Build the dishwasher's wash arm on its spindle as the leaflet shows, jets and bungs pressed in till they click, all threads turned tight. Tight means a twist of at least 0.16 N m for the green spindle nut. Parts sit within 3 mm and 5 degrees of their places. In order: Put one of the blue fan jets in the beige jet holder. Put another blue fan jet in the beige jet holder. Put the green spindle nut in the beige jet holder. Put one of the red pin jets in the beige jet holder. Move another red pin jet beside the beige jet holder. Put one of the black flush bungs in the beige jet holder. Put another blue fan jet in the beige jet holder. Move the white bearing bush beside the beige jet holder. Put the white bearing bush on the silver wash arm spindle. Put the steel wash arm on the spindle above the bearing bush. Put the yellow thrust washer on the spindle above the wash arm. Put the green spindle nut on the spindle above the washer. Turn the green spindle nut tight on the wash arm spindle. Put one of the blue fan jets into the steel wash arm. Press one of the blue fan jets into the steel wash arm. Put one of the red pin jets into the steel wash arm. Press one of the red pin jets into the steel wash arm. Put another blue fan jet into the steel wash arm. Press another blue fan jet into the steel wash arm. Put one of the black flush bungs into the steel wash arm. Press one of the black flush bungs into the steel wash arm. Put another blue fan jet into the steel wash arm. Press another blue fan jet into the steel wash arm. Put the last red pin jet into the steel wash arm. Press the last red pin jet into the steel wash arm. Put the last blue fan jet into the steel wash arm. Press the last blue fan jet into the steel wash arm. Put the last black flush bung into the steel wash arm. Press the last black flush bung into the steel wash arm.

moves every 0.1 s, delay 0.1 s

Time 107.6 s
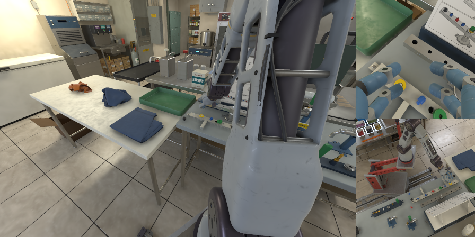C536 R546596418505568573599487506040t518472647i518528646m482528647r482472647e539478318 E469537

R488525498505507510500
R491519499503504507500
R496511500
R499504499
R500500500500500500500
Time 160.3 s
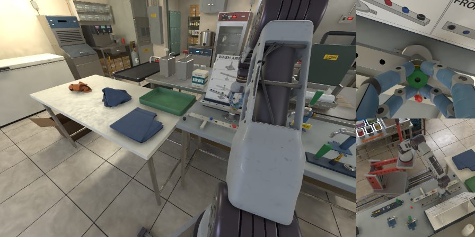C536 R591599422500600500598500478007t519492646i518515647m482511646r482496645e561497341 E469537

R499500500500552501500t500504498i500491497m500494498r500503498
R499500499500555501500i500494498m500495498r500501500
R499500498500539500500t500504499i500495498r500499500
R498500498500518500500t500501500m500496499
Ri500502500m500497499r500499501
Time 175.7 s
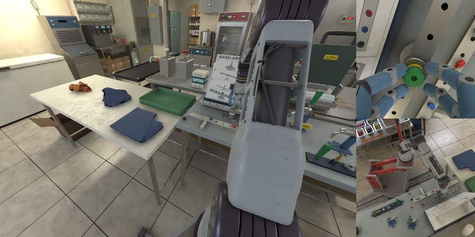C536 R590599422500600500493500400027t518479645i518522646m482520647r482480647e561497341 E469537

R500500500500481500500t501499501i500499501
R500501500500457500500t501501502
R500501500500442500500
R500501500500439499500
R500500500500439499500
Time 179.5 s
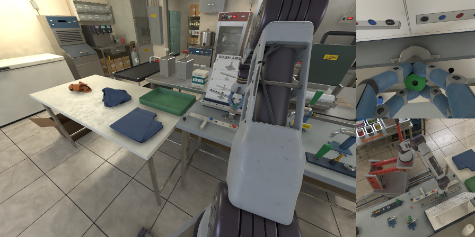C536 R592600422500600500584500445004t519484646i518503642m482515646r482499641e562498341 E469537

Rt500492501i500526505m500510501r500471506
Rt500497500i500530505m500504500r500467506
Ri500533505m500501500r500465506
R500499500i500515502r500482503
Ri500497500r500502500
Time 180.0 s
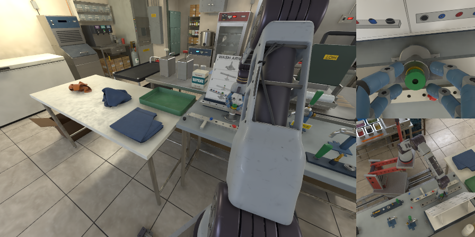C536 R591600422500600500583500445042t519476646i518534647m482524647r482465647e562497341 E469537

Ri500491499r500510499
Ri500491499r500510499
hold
Rr500503500
R500498500t500501500m500498500
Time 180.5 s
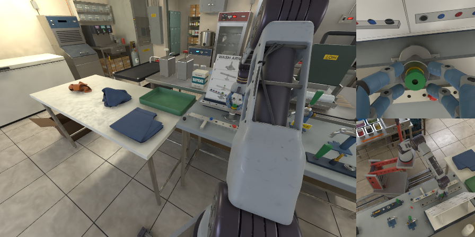C536 R591600422500600500583500444033t519476646i518524646m482524647r482475647e562497341 E469537

R500490499t499500500m500499500
R502483497t500505499i500494499m500493498r500507498
R507482486500501500500t500501500i500499500m500499500r500502500
R514487474t500501500i500498500m500498500r500502500
R520492460501502499500t500506499i500491498m500491498r500509498
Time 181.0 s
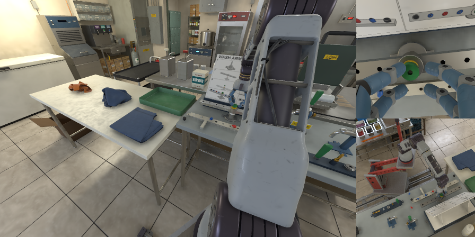C536 R594593417500600500583500444028t519478646i518522646m482521646r482479646e562493336 E469537

R524499454502502499500t500500501i500500501m500501500r500500501
R525507451m500502501
R524516455500501499500r500495501
R518525466498500500500t500499500m500503501
R512530477i500501500
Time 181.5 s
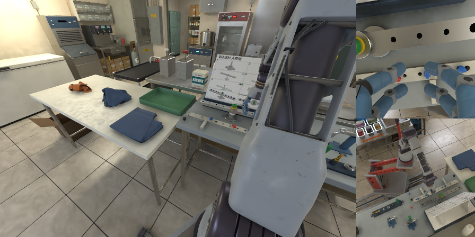C536 R606598395501600502581500442027t518479647i518521647m482521647r482479647e566485324 E469537

R507529487497500501500
R505522491497500501500
R502513497
hold
hold
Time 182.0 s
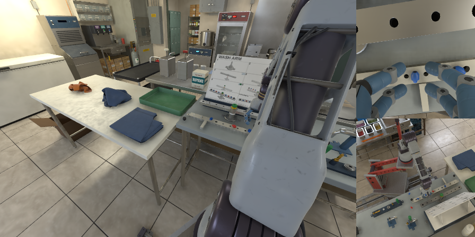C536 R608608390499600499582500442027t518479647i518522647m482521647r482478646e569488326 E469537

R500500500
R500502500
R500510500501500500500
R500518501502501499500
R500521501
R499518501
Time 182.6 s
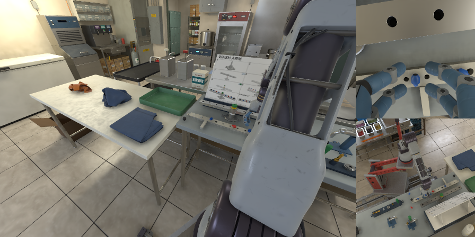C536 R608613391500600500581500441027t518479647i518522647m482521647r482478646e570490328 E469537

R500514500
R500508500t500502500i500498500m500498500r500501500
R500504500t500505500i500495500m500495500r500505500
Rt500505500
Rt500505500i500494500m500495500
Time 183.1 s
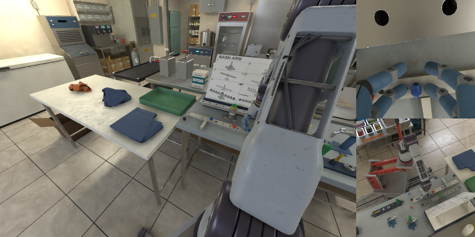C536 R608618391500600500581500441021t518482647i518519647m482519647r482480646e571492330 E469537

R500500500t500501500i500498500m500498500
Rt500503499i500495498m500493498r500504499
R500499500t500504498i500493497m500491496r500507497
R500492502m500490496
R500484504501500499500t500505498i500494498m500492497r500507498
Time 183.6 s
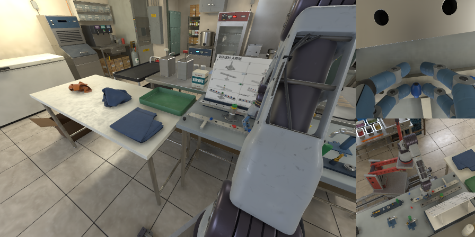C536 R608617391500600500581500441009t518487645i518512645m482515646r482485645e571491329 E469537

R499478507509499495500t500503499m500493498
R498478509517498491500
R496478511525498487500
R496480513528499485500
R496481512530499483500t500495502i500507503m500500501r500501501
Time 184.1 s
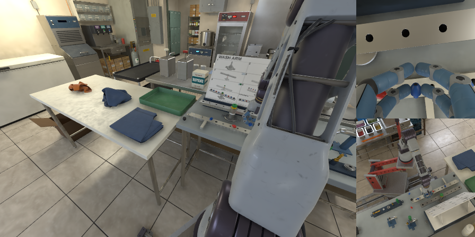C536 R607607396514595526583503444001t518491644i518507644m482514646r482485646e563481318 E469537

R496484512530498483500
R495485511529498483500t500496502
R495486511528498483500
R496487511527499483500m500498500
R496488511526499483500
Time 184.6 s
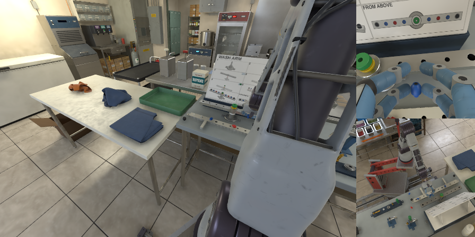C536 R606598403537563568585506448012t518486646i518514646m482516647r482485647e559479315 E469537

R496490513525499483500m500497500r500502499
R496490513525499483500
R497491513523500484500m500497499r500503499
R497492513520500486500m500497499
R498493512516500489500
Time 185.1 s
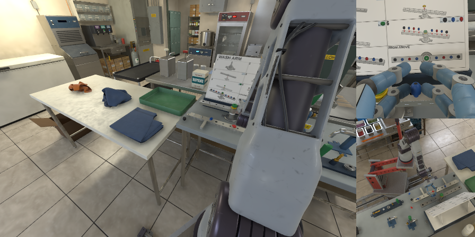C536 R605591410548518586587502451012t518486646i518514646m482515648r482485647e563490332 E469537

R498494510513499491500
R499497506508499495500m500497498
R500500503m500496498r500504499
hold
hold
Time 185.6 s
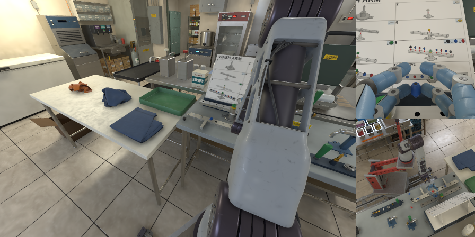C536 R604588413548500588588500452012t518486646i518514646m482515647r482485647e565496338 E469537

hold
R501509501
R501518501
R501522500r500505498
R500518499
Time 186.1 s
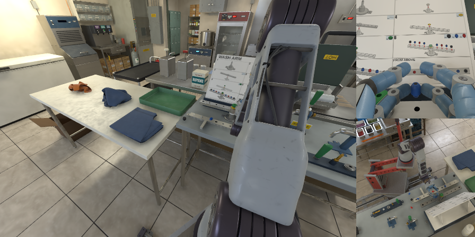C536 R604594414548500588588500452012t518486646i518514646m482515647r482485647e567501342 E469537

R500513500
R500509500m500496498
R500505500
R500504500m500495498
R500503501
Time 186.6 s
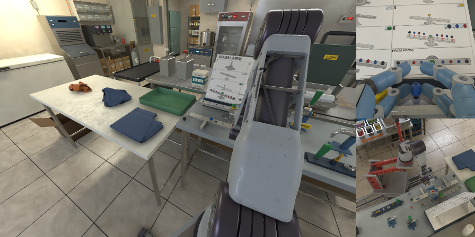C536 R604598413548500588588500452012t518486646i518514646m482515646r482486647e568505346 E469537

R500503501
R500503500m500495499
R500503500
hold
Rr500505498
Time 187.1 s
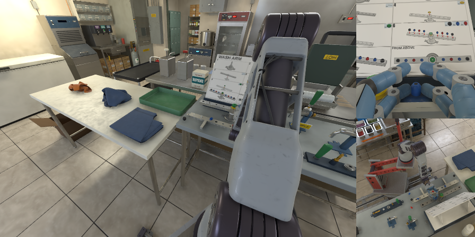C536 R604600414548500588588500452012t518486646i518514646m482515647r482486647e569506347 E469537

Rm500494498
hold
hold
Rt500498500i500502500m500496498r500503499
Rt500494500i500506500m500500498r500498499
Rt500491500i500509500m500505499r500494499
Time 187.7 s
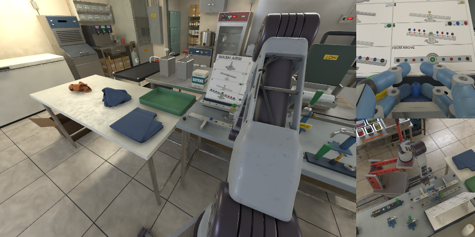C536 R604600414548500588588500452014t518485646i518515646m482515647r482486646e569506347 E469537

Rt500492500i500508500m500507499r500492499
Rm500508500r500491500
Rm500507500r500494501
R500499500m500506500r500494501
R500492500m500504501r500494502
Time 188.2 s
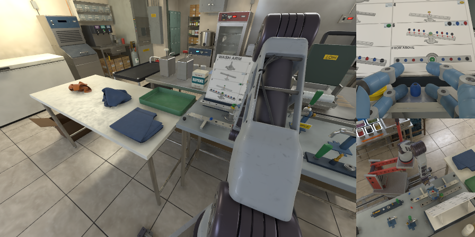C536 R605600414548500588588500452031t518476646i518523647m482523645r482480645e569506347 E469537

R501485499r500493502
R510486495m500499501
R519494490r500499500
R516503492r500502499
R507509497
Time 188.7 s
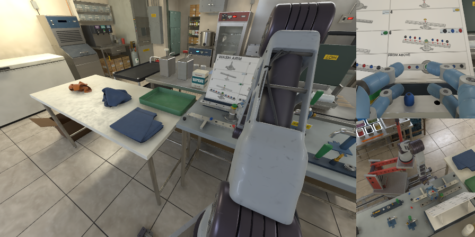C536 R609595411548500588588500452032t518476646i518524647m482525647r482474647e572502342 E469537

R501512500r500502500
R500510500
R499509500
Rr500501500
hold
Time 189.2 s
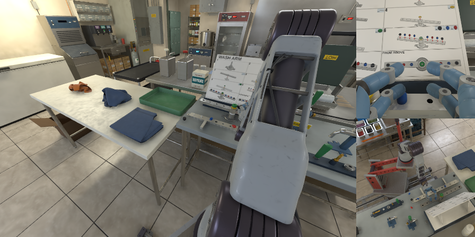C536 R610597411548499588588502452032t518476646i518524647m482524647r482476647e573505344 E469537

hold
R503495498t500502500i500498500m500497500r500503500
R507484494496501500500t500503499i500495499m500495499r500505499
R518481487489503501500t500507498i500489497m500490497r500511497
R528487480479505502500t500511497i500484495m500485495r500516495
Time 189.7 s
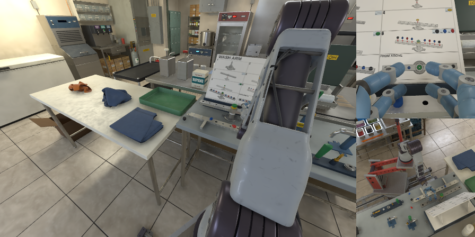C536 R613593408550505587587499450024t518479646i518519646m482520646r482481646e572497336 E469537

R533493477472505504500t500499501i500502501m500502501r500498501
R532496478470504505500
R530497481470503506500
R529498482469501507500m500504501
R528498483469499509500
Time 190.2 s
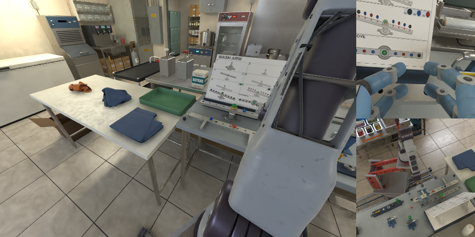C536 R629592398552549570585481451026t518479647i518521646m482521646r482479647e568481313 E469537

R527500483470498511500
R528503482470497512500
R528507482470496514500
R529513482470495517500
R528520483470494519500
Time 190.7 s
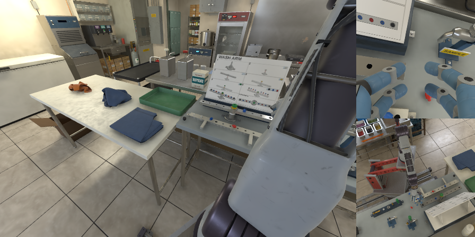C536 R643595388532587536593479468027t518478647i518521647m482521646r482479647e573481311 E469537

R524528486472494519500
R519532489476494519500
R514530491482496516500
R510523493487497511500
R505513496493499506500
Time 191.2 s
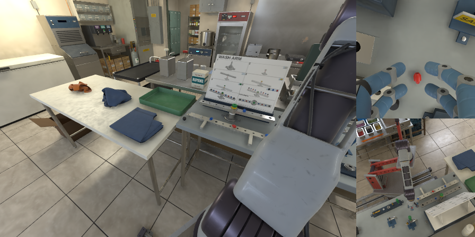C536 R651609381502600502598498482027t518478647i518521647m482521646r482479647e591498323 E469537

hold
hold
hold
R499510500500498500500
R499520501500497500500
R499524501
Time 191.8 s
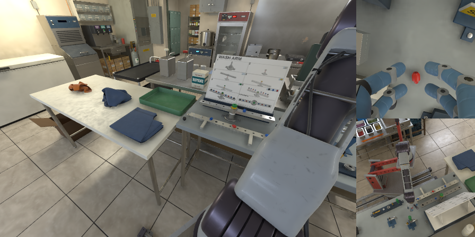C536 R652613381500600500599500484027t518478647i518521647m482521646r482479647e593502326 E469537

R500520500500499500500
R500514500
R500508500t500502500i500498500m500499500r500502500
R500503500t500505500i500495500m500495500r500505500
hold
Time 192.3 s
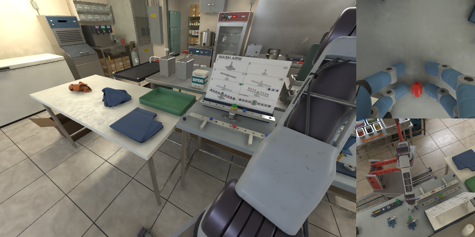C536 R652621381500600500599500485025t518479647i518520647m482521646r482479647e595504327 E469537

Rt500505500i500495500m500495500r500505500
Rt500501500i500499500m500499500r500501500
R500500500t500504499i500494498m500494498r500507498
R500499500t500501500i500499500m500499500r500502500
R499492500i500498499m500498499r500503499
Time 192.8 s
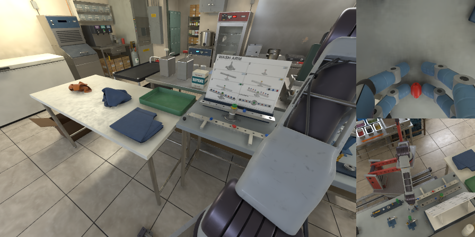C536 R652621381500600500599500485013t518485646i518514646m482516646r482485646e595504327 E469537

R499483501501500499500t500503499i500495499m500494498r500507498
R497474502506502494500t500505498i500493498m500492497r500508497
R494467502511504489500t500505498i500493498m500492497r500508497
R490461502517506484500t500498501i500504501m500499500r500499500
R488459503522507481500i500506502m500499501
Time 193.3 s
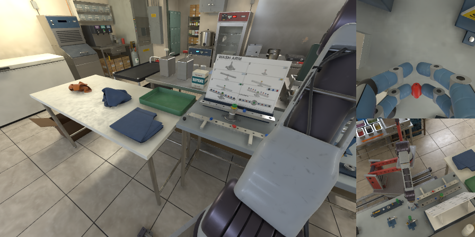C536 R650609382511599510598491481002t518490645i518508644m482515646r482486646e585492319 E469537

R485460505526508480500m500498501
R483465507527508481500
R479473511528506483500r500501500
R475480514529504485500r500502500
R473489516528503487500m500497499
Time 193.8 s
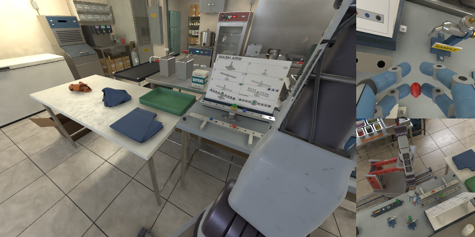C536 R643591387544576548588474460012t518486646i518514646m482515647r482484647e568478306 E469537

R472495518528502489500r500503500
R471499519528500492500
R471501520529499493500
R471502521528497494500r500504499
R471504522527496495500
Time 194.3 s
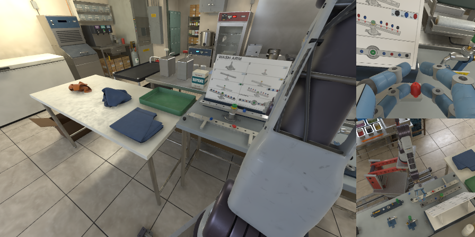C536 R628588397555536575583484447012t518486646i518514646m482515647r482484647e569482316 E469537

R471503521525495496500
R474504520522495497500m500497499
R479503517517495498500r500504498
R484503514512496499500
R491502508
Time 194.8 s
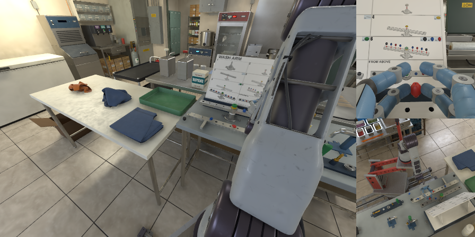C536 R615588406550503586587499450012t518486646i518514646m482515647r482485647e572494333 E469537

Rm500496498r500504498
R501500501
hold
hold
Rr500505499
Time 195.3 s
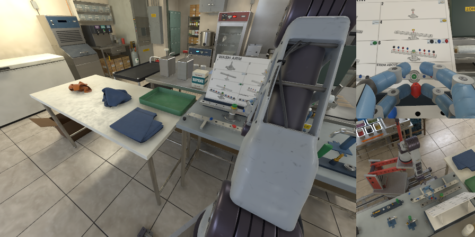C536 R614588408549501587587500451012t518486646i518514646m482515647r482485646e572496334 E469537

R500505500
R501513500
R502519501
R502519500
R500516500m500495498
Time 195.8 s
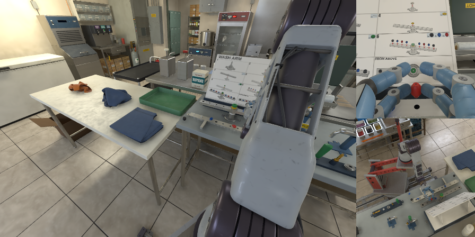C536 R615594408549501587587500451012t518486646i518514646m482515647r482486647e575501339 E469537

R500511500
R500507500
R500504500m500495499r500505498
R500503500
R500503500
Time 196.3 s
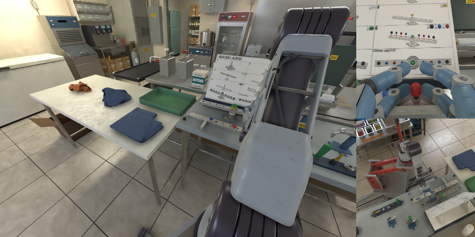C536 R614598408549501587587500451012t518486646i518514646m482515647r482486647e576504341 E469537

R500503500r500505498
R500503500m500494498
R500502500
hold
hold
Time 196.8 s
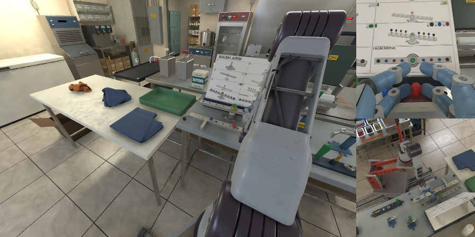C536 R614599408549501587587500451012t518486646i518514646m482515647r482486647e577505342 E469537

hold
Rt500496500i500504500m500498498r500501498
Rt500493500i500508500m500502498r500497498
Rt500491500i500510500m500507499r500493499
Rt500493500m500508499r500492499
Rm500507501r500493501
hold
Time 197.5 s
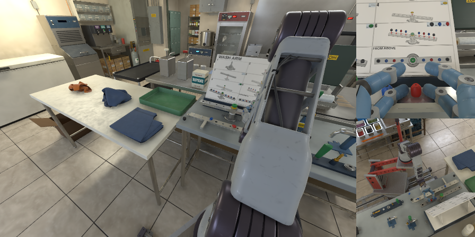C536 R614599408549501587587500451031t518477646i518523646m482521645r482479645e577505342 E469537

R500496500m500502501
R500489500r500499501
R506486497
R516490492
R519498491
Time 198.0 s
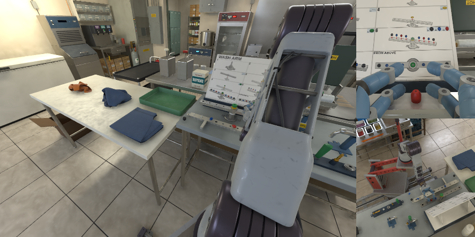C536 R616595407549501587587500451032t518476646i518524646m482523646r482476647e578501338 E469537

R511508495
R502513499
R500513500
R500510500
hold
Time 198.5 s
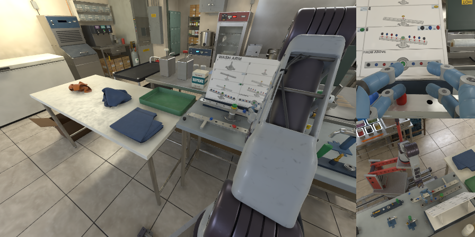C536 R620598406549499587587501451032t518476646i518524646m482523646r482476647e581505339 E469537

hold
hold
R500495499499500499500t500501500i500499500m500499500r500501500
R500484497498500499500i500498500m500498500r500502500
R501481492490500497500t500505499i500492498m500493498r500508498
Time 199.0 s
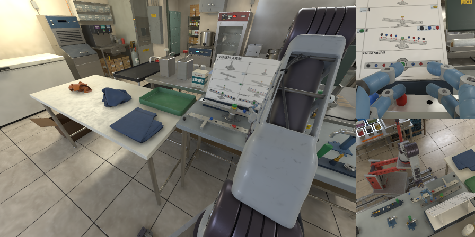C536 R620595405549500587587501451031t518477646i518524646m482523646r482477647e580502337 E469537

R502486486479501496500t500509497i500487496m500487496r500513496
R502492482471500495500t500501500i500500501m500500501r500500501
R501495482468499495500i500504502m500504502r500496502
R501497484466497495500
R501499485466495496500
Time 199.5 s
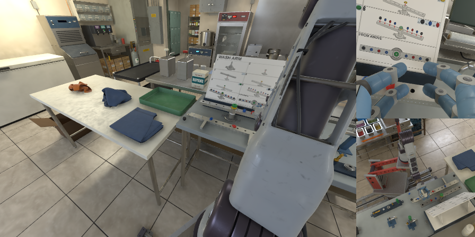C536 R621592397549536580587471459026t518479646i518521647m482520646r482480647e569483317 E469537

R502500486466492497500i500501500
R502502486466491499500
R502503487468489501500
R501505488470488503500
R502504490478492502500
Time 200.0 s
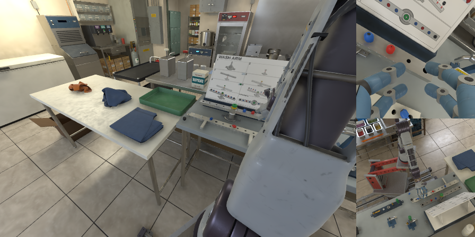C536 R621594389537574556590457497027t518479646i518522647m482521647r482479647e562476305 E469537

R502502495
hold
hold
R500500500
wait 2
R500504498494498500500
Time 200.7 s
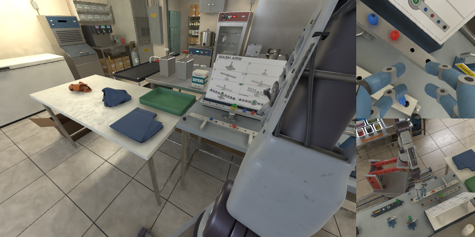C536 R622595388536579550590457503027t518479646i518522647m482521647r482479647e562475305 E469537

R501508496488496500500
R501512496483494501500
R501513495479492503500
R501515494475489507500
R501514493474487511500
